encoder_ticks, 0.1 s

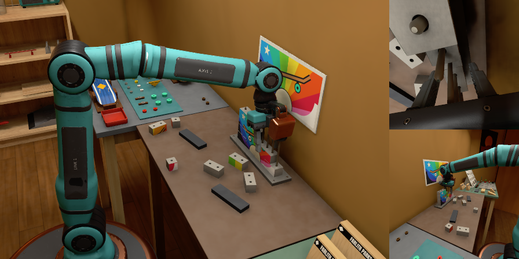R joints 22 1 102 -12 75 81, 609 -270 76, -3 -21 -98, 98 -17 0, 50. Camera -141 -1042 801, 45 72 -53, 85 -53 0
2298,2055,3210,1910,2897,2969,50

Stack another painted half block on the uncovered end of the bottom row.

2298,2054,3201,1911,2907,2967,50
